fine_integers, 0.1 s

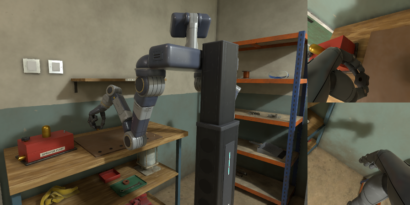R 231 -663 114, 0 0 -100, 100 0 0, 96, tips 15 -12 123, 21 106 124, 4 106 125, -13 107 122, -28 104 102. L 503 254 119, 0 0 -100, -77 -64 0, 26, tips 16 -25 124, 24 -66 125, 7 -66 125, -10 -43 56, -22 -42 51. Base. Camera -487 698 398, 74 -66 -13, -67 -74 0
23127,-66274,11358,-22191,-22197,10,9600,1494,-1202,12307,2112,10563,12425,394,10632,12533,-1255,10667,12163,-2815,10435,10223,50251,25414,11945,28451,-13295,-62,2624,1569,-2480,12396,2372,-6584,12544,663,-6625,12479,-1004,-4321,5583,-2196,-4203,5060,0,0,0

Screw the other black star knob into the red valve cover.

23113,-66277,11358,-22199,-22205,17,9600,1492,-1200,12307,2112,10562,12425,393,10631,12533,-1256,10666,12164,-2815,10434,10224,52103,30166,13316,28921,-12308,-39,1156,1728,-4081,11995,2264,-5759,12321,627,-5905,12243,-1016,-4345,5572,-2159,-4204,5051,15,-4,1
